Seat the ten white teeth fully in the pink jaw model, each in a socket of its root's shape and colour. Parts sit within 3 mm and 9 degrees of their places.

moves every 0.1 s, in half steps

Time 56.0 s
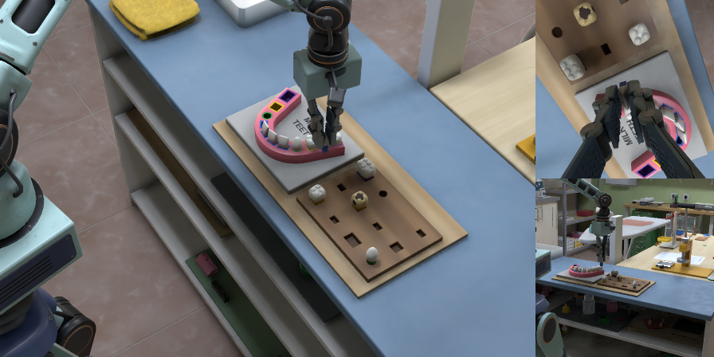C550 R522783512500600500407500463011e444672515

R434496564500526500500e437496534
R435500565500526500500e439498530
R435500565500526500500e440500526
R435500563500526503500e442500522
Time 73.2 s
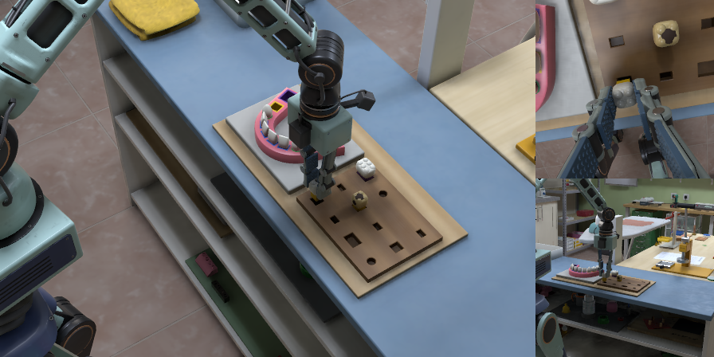C550 R519797498500600500560500420023e456664499

R495432512500496500500
R489438533499492501500
R482452558499490501500
R475470581499488501500
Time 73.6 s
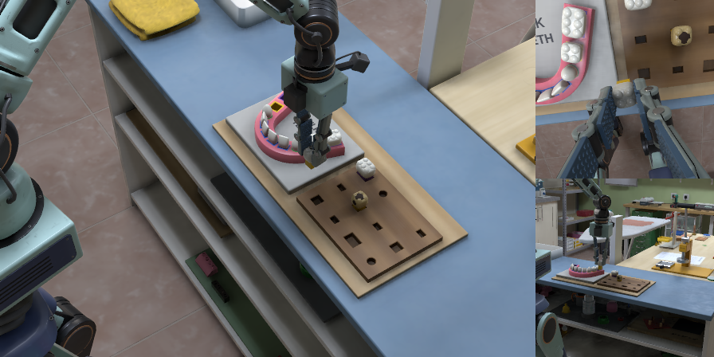C550 R516783507500600500565500424023e448658500

R469486594500488500500
R467496601500490500500
R467500601500490500500
R467502601501488501500e471520536
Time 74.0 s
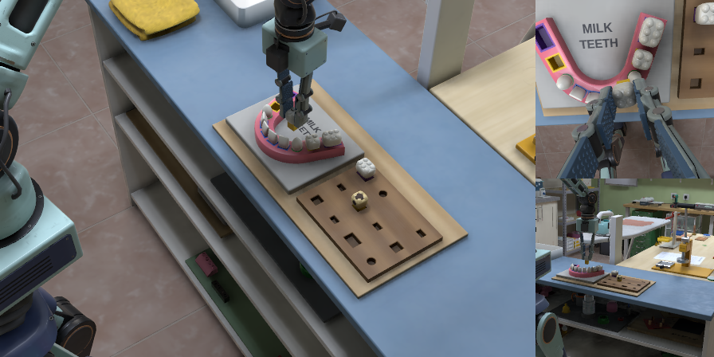C550 R509782529500600499571499430023e441659508

R469502597503488500500e472522535
R471502587501490499500
R476504575501490499500
R484506551501492501500
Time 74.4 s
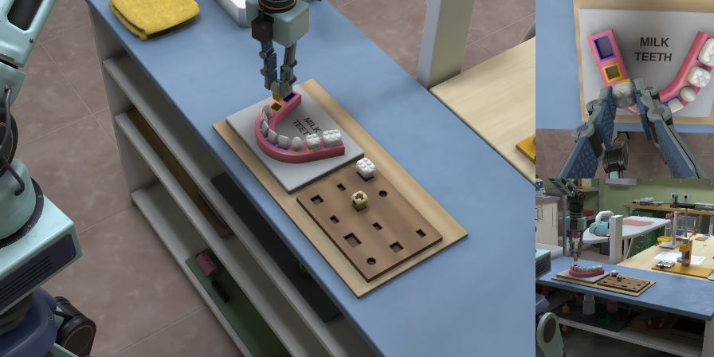C550 R503782547500600500577500436023e436664515

R491506532501494501500
R496504514
hold
hold
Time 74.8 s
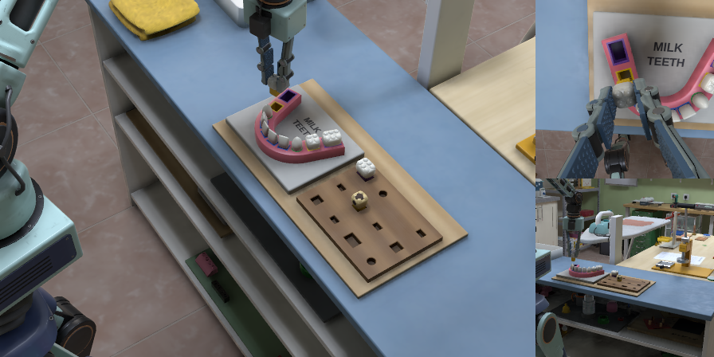C550 R502783550500600500578500437023e436666516

hold
hold
R500516500500496500500
R499532499
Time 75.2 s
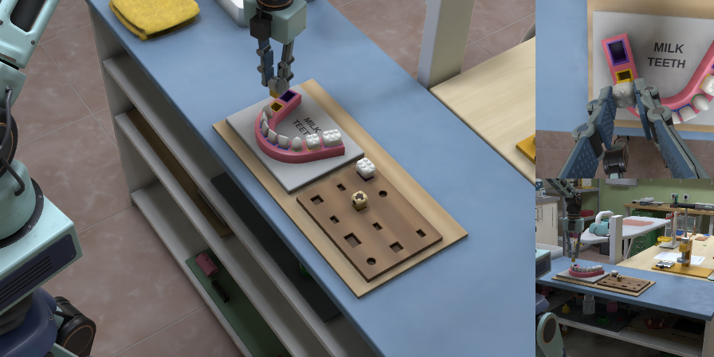C550 R502784550500600500579500438023e436667516

R499536499
R499530499500498500500
R500526500
R501522501
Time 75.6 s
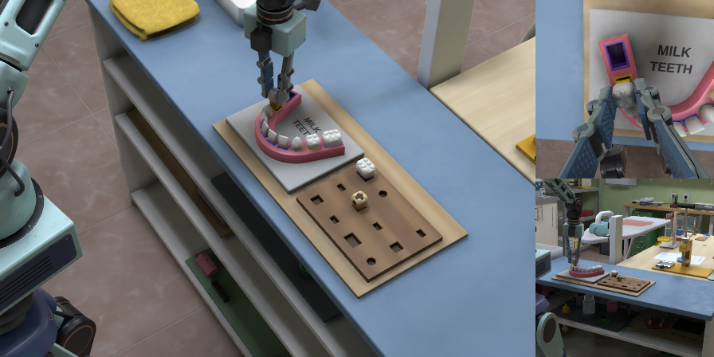C550 R502792550500600500579500439023e438670517

R500524500
R500530500
R500536500
R500536500
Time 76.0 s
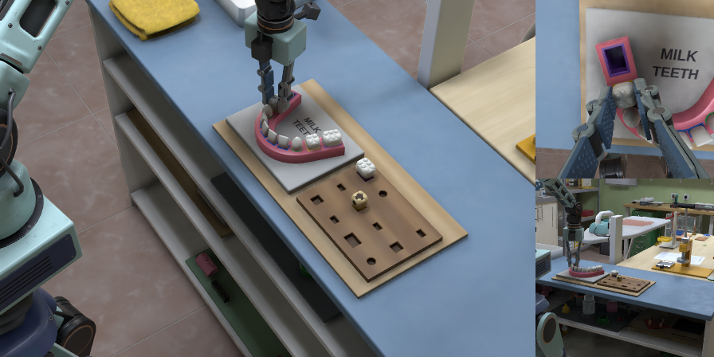C550 R502797550500600500579500439023e440673518

R499526499
hold
hold
R499514499
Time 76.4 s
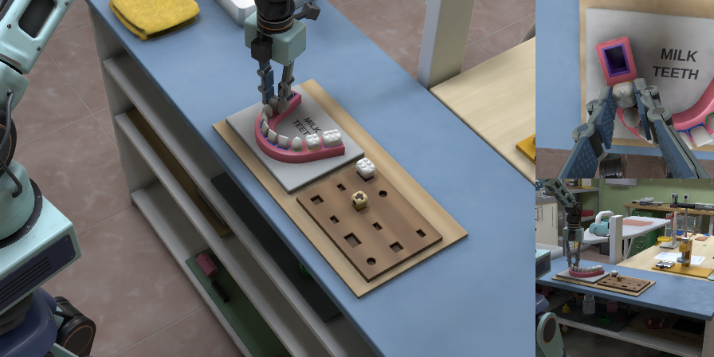C550 R502797550500600500579500439023e440674518

R499504499
R499500499
R499500499500500500515
hold
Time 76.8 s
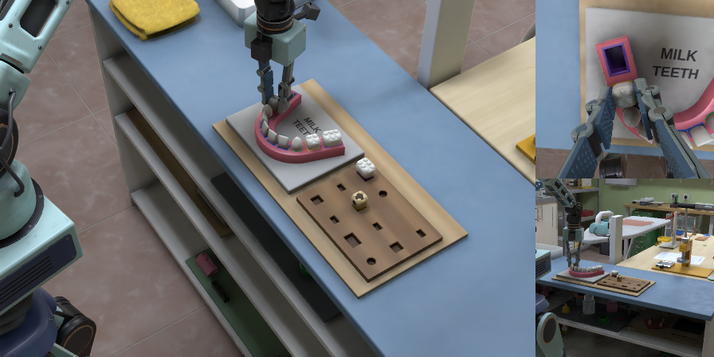C550 R502797550500600500579500439029e439673518

hold
hold
R500496500
R500480500
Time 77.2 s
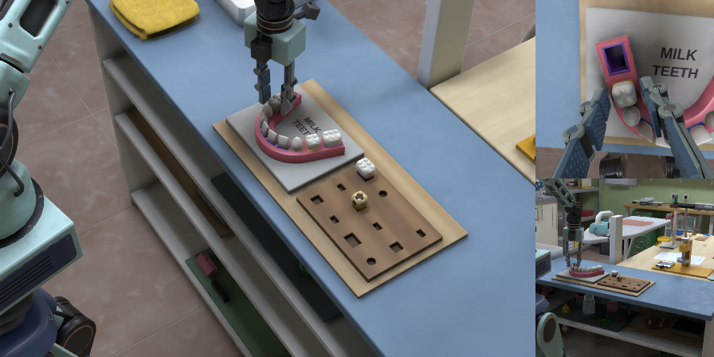C550 R502796550500600500579500439038e439673518

R500464500e487482498
R503458497500494500500
R506462495500486500500
R518476484500476500500
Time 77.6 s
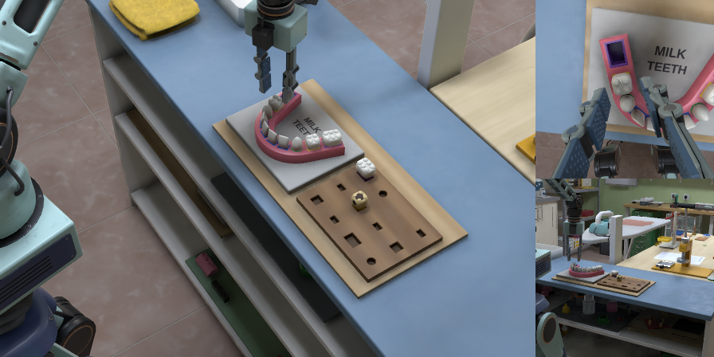C550 R503787549500600500584500445038e438668516

R528488475500468500500
R538496464500466500500
R544498459500464500500
R548500455500464500500
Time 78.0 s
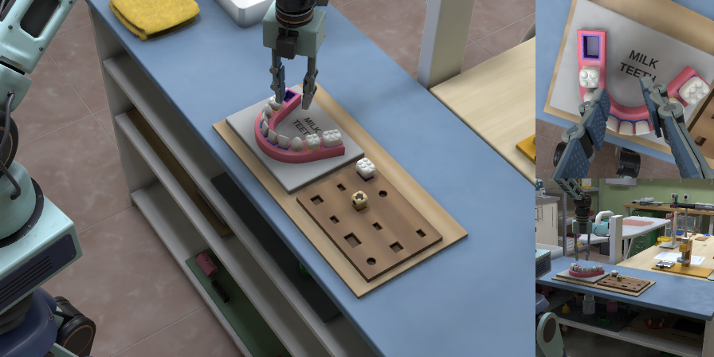C550 R511786541500600500595500469038e444667511

R547502456500464500500
R545500455500466500500
R545500455500466500500
R547500453500464500500e531506475
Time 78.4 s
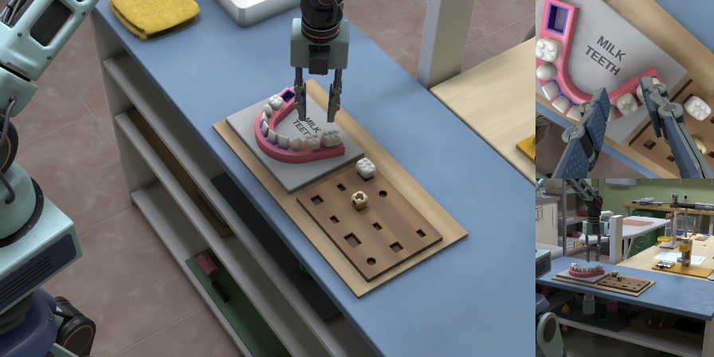C550 R521787531499600500600501495038e453667505

R547500456501464499500
R547500456500464497500
R545502455499466499500
R547506456500466500500
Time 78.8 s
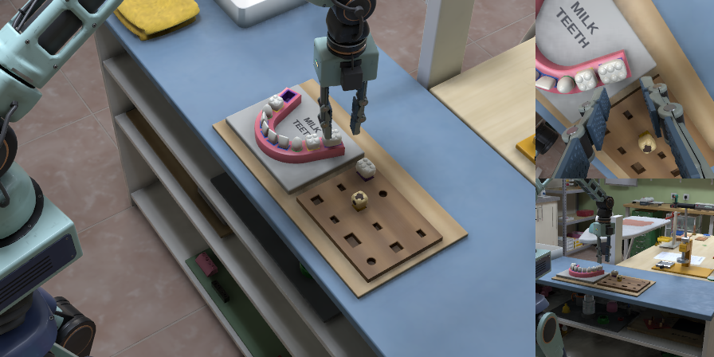C550 R530787522500600500598500519038e460669499

R547510456500464500500
R541514461500464500500
R533518468500466500500
R524518476501472499500
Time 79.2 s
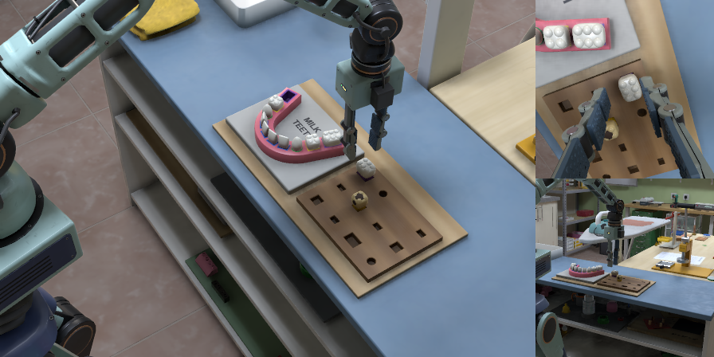C550 R540790513499600500588501547038e468673492

R515514487501480499500
R507508493
R501504499499496499500
R500500500
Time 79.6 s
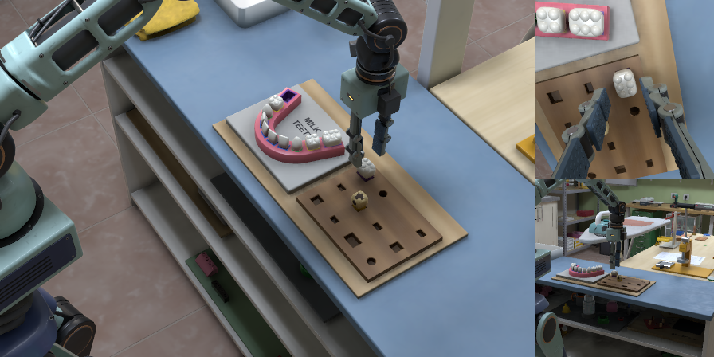C550 R541792512500600500584500554038e470675490

hold
hold
hold
R500516500
R500534500
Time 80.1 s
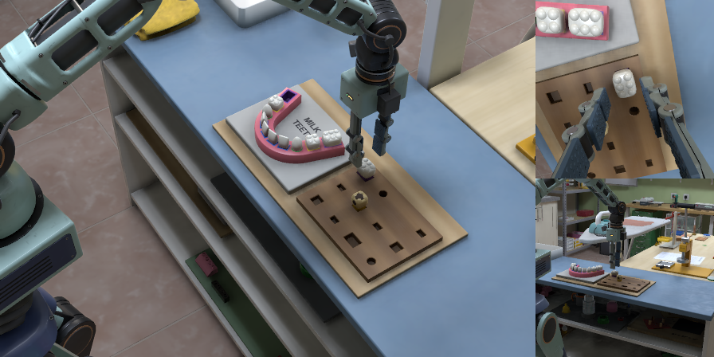C550 R541793512500600500584500554038e470675491

R500540500
R500536500
R501522501
R500512500
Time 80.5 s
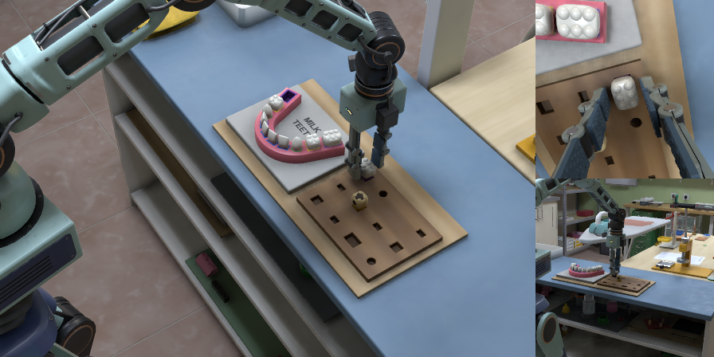C550 R541800512500600500585500553038e472680491

hold
hold
R500500500500500500462
hold
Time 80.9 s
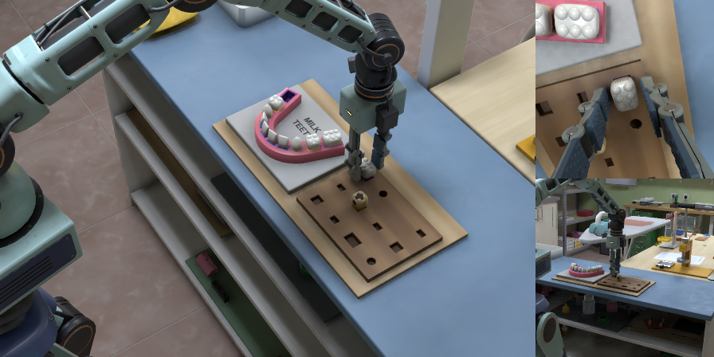C550 R541801511500600500585500553038e472680491

hold
hold
hold
hold
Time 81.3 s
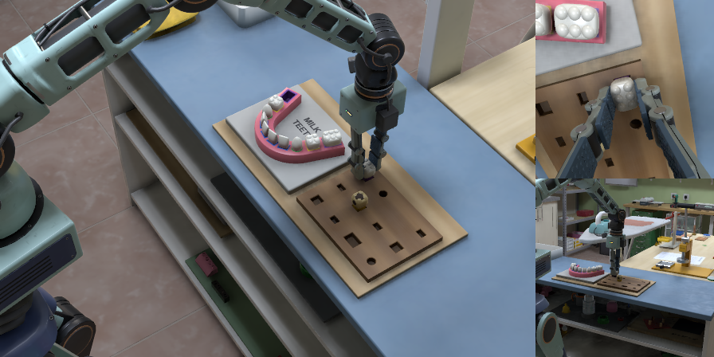C550 R541801511500600500585500553025e472680491

R501496501
R500482500
R500462500e489478502
R497442503501506501500e481468503
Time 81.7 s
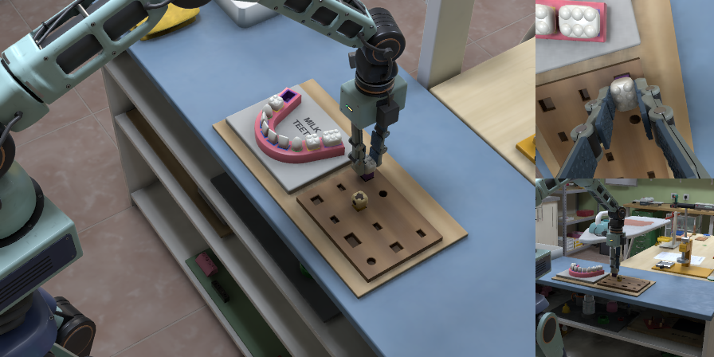C550 R541797511500600500585500553025e471678491

R494430508501514501500
R486436518499524501500
R477454531499532501500
R469474543499536501500
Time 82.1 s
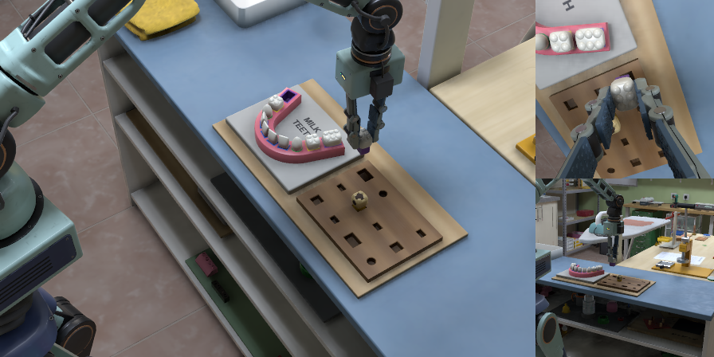C550 R538784516500600500592500538025e465670493

R463486549500536500500
R460494551500536500500
R460498554500536500500
R460502554499536501500
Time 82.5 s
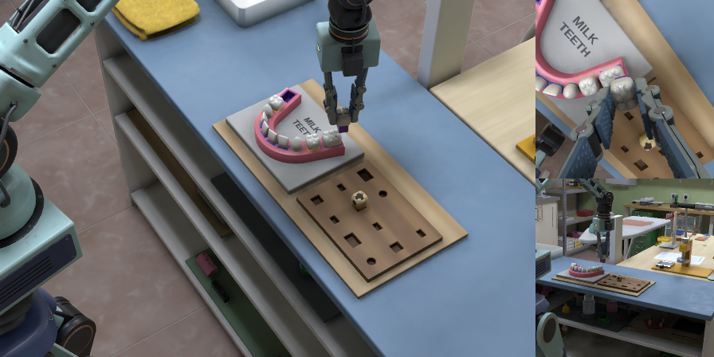C550 R530782527500600500599500511025e458668500

R461500553500536500500
R460500554501536501500
R460500554501536501500
R460502554500536500500e465508536
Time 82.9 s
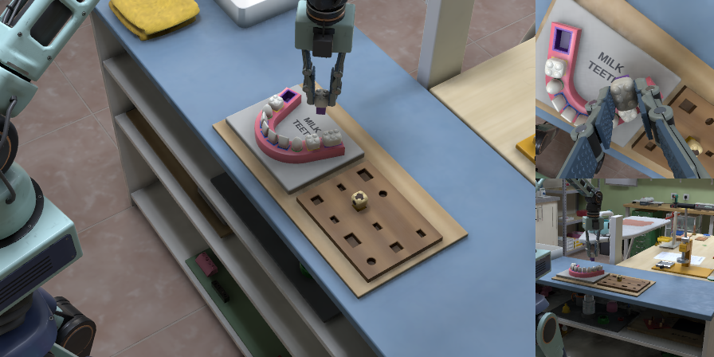C550 R521782539500600500599500484025e452668507

R461500553500536500500
R460500554500536500500
R461500553500536500500
R465502547500536500500
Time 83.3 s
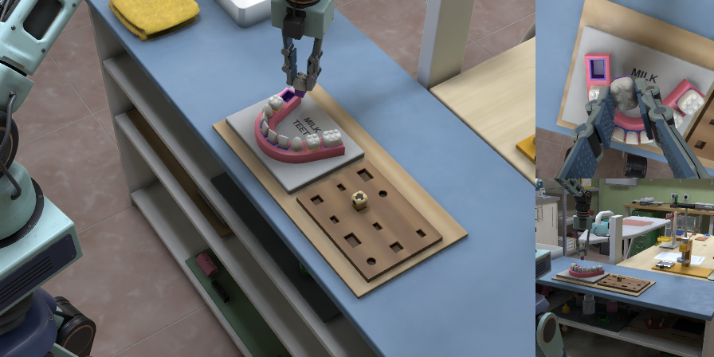C550 R513782550500600500591500458025e444670513

R471504539500534500500
R479506527501528501500
R488506516501522501500
R497502508500512500500
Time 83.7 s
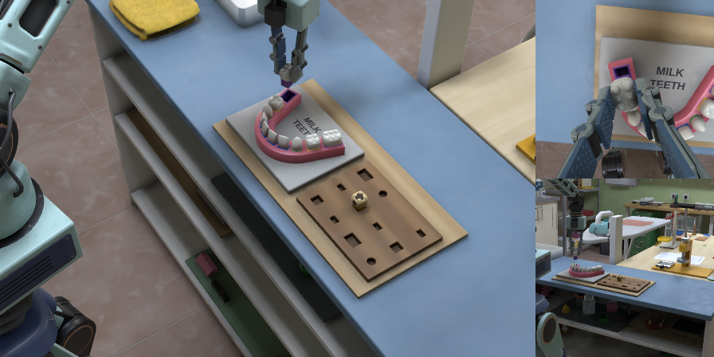C550 R508783556500600500580500440025e441672517

R500500503500504500500
hold
hold
R499518499
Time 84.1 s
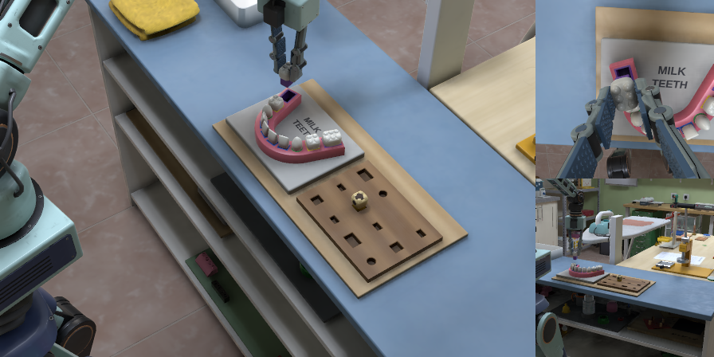C550 R508783557500600500578500437025e440672517

R499534499
R499538499500502500500
R501528499
R500524500
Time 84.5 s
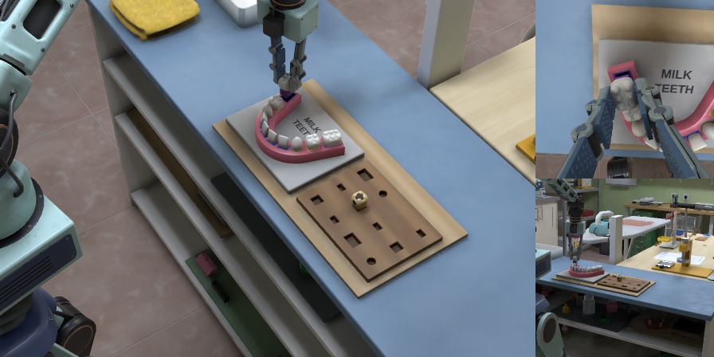C550 R507789557500600500577500437025e442676518

R500524500
R500526500
R500530500
R500536500e501524510
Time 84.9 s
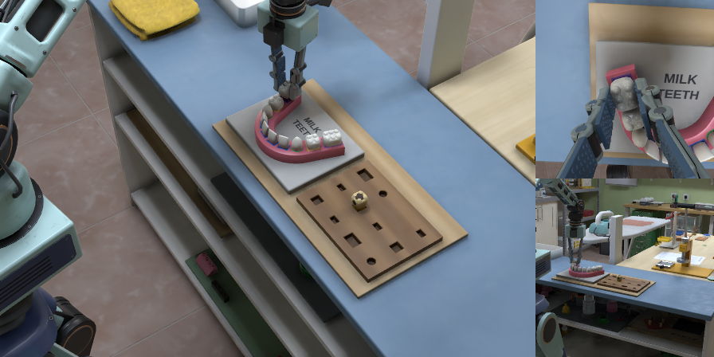C550 R508795557500600500577500437025e443679519

R500536500
R500530500
hold
hold
R500516500
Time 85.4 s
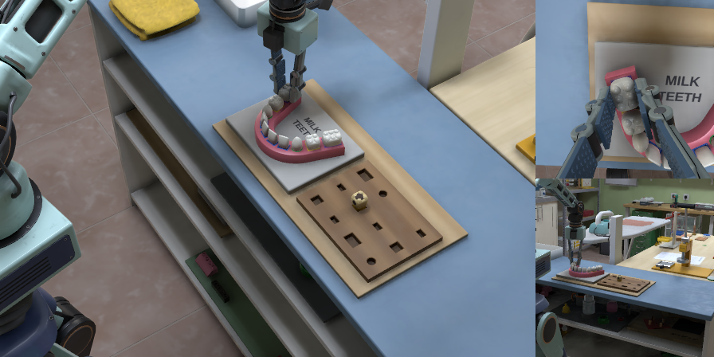C550 R508796557500600500577500437025e443681520

R500504500
R500502500
R500500500499500501513
hold
